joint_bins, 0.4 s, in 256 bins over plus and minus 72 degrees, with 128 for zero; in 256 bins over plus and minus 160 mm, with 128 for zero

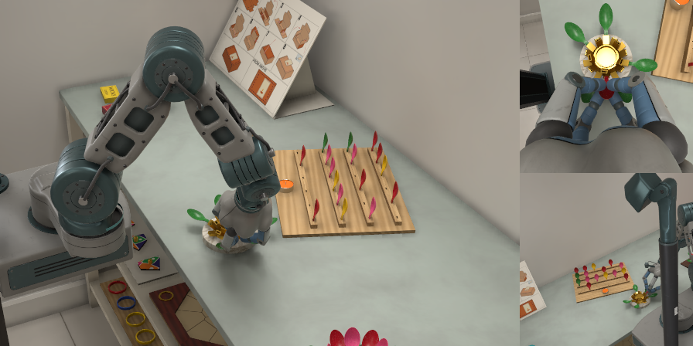R joints 91 -65 28 130 -35 25 46, 370 -119 63, 12 52 -84, 56 -74 -38, 11, tips 0 -14 155, 14 0 155, 0 16 156, -16 0 156. Torso joints 586. Base. Camera -285 -1374 1085, 42 74 -53, 88 -48 1

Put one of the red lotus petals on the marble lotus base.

128 128 127 128 128 129 128 15 128 128 128 128 128 128 128 128 128 128 128 128 128 128 128 128
